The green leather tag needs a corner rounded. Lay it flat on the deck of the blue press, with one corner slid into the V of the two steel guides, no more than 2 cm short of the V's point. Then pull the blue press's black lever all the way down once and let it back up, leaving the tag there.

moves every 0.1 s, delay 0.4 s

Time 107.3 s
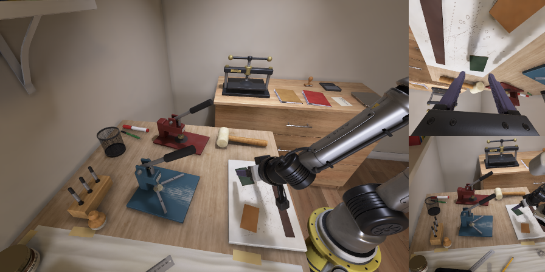C539 R537618347485576563403500478055e593512303

hold
R500503500499500500460
R500503500499500500460
R500503500499500500460
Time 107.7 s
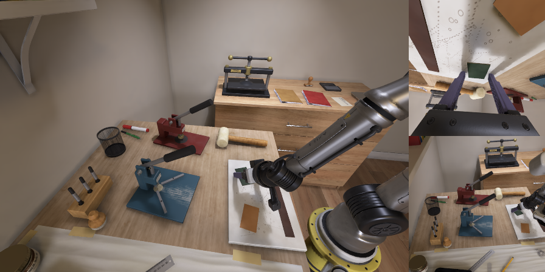C539 R536624350486576564402500479055e585516304

R500503500499499500490
R500503500499499500490
R500503500499500500490
hold
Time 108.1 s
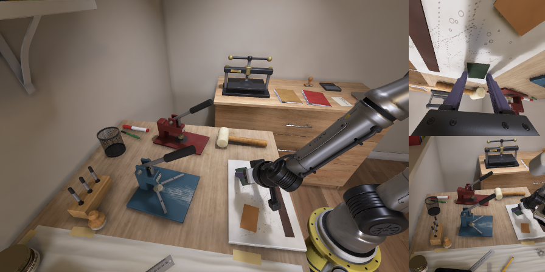C539 R536624350486576564402500479044e585516304

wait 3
R495490498
R488478495500499500500
R470480489500496500500
R453491483500493500500
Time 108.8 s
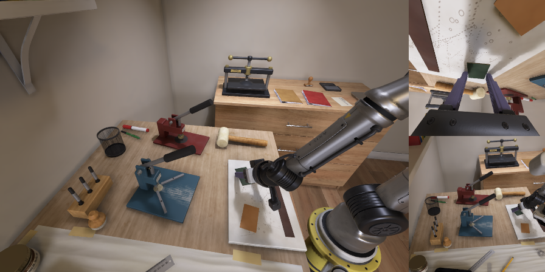C539 R536624350486576563402500478044e585516304

R445498480500491500500
R443499478500490500500
R442499478500491500500
R442500478500491501500
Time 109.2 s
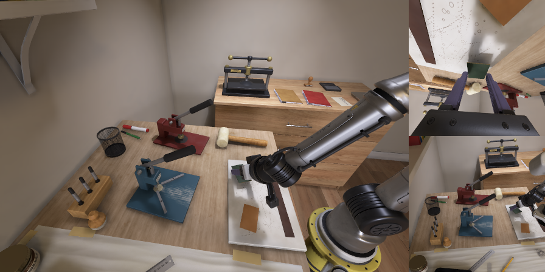C539 R526617349485576563403500477044e579513304

R443500479500491501500
R447500480500491501500
R459499484500493501500
R473499490500495501500
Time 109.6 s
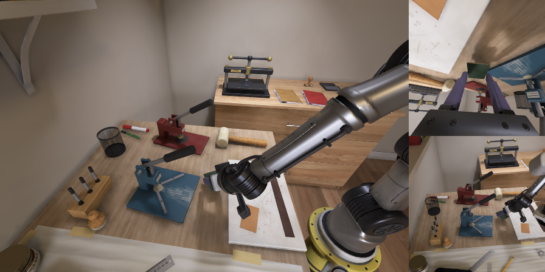C539 R505617338477576560407501463044e570517301

R486500495
R495500498
hold
hold
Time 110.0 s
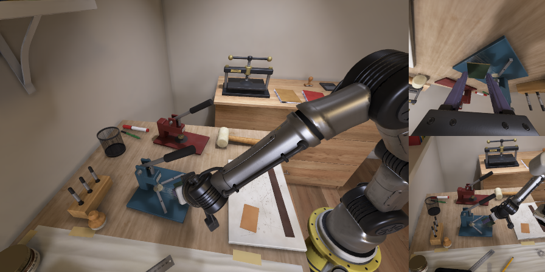C539 R483617330470576557412500453044e557522298

R496505504
R492511508e486504503
R490513509
R491512508
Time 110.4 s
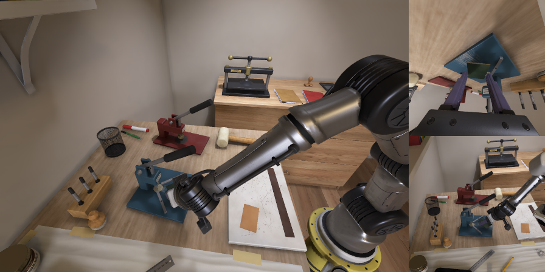C539 R479617328468576556413500451044e555523298

R494510506
R498509502500500500510
R499504500500500500508
hold
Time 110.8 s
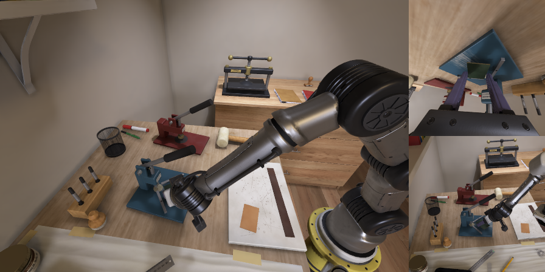C539 R476621331468576556413500451044e550525299

hold
hold
R500497499
R501494499500500500460
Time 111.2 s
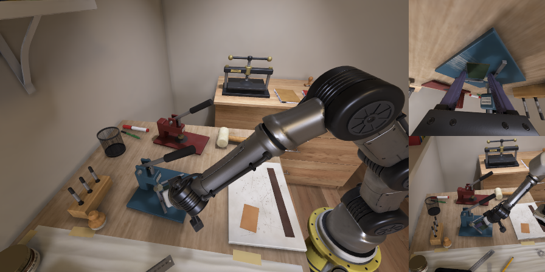C539 R474624332468576557413500451052e548527299

R501495499
R500498500
hold
hold
R503504501
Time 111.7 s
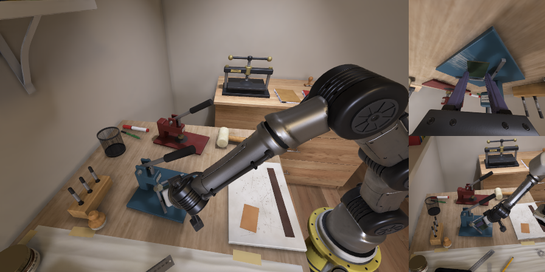C539 R475623332468576557413500451031e548526299

R504508502
R498507499
R492505495
R488505493
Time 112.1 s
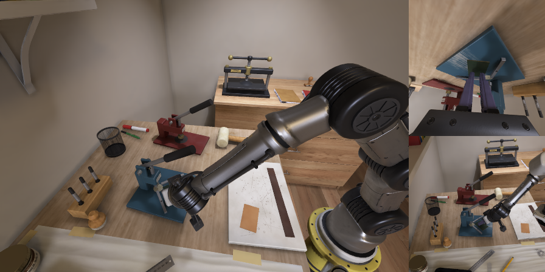C539 R475623332468576557413500451012e549526299

R488505493
R490505499
R492505506
R492505510
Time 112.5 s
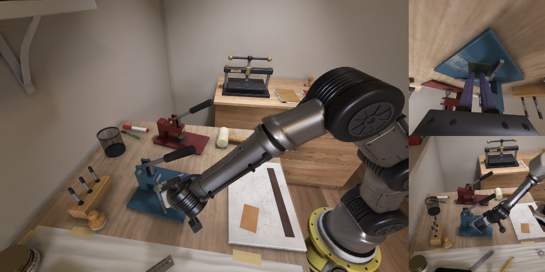C539 R467623332468576557413500451013e541526299

R494505510
R497505508
hold
R500505503
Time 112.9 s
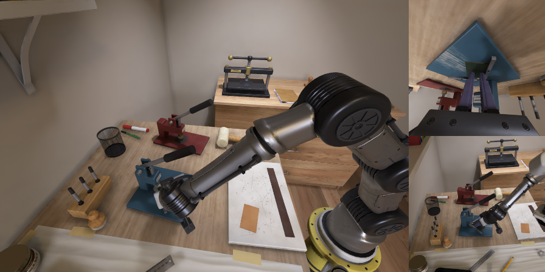C539 R469624332468576557413500451012e545529299

hold
hold
R499504501
R497504500
hold
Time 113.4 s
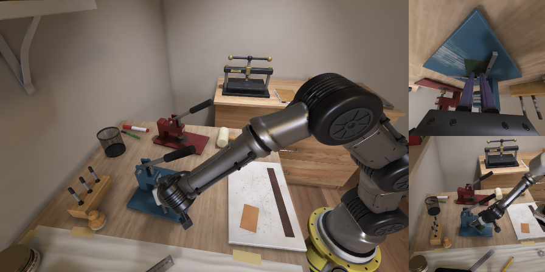C539 R462623334468576557413500451012e537528300

hold
R497499500
R500493499499499500503
R515486495499494500503
R533481489500488501493
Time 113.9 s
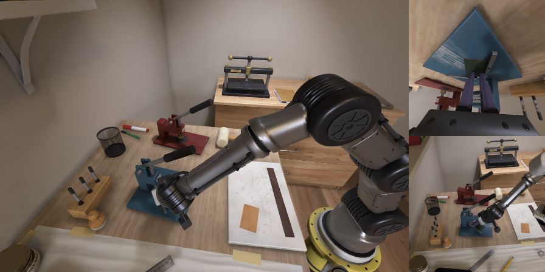C539 R461623334469576557413500452011e537529300

R547480486500484500500
R552477485499482499495
R548469486499480499500
R539462489499480498500
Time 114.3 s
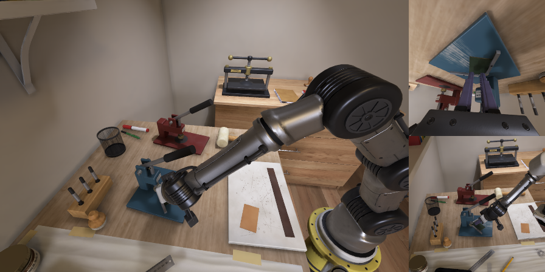C539 R472620332465576554416500446008e547526300

R524460494499483497500
R511462498499485497500
R506463500499487497500
R505462500499488497500
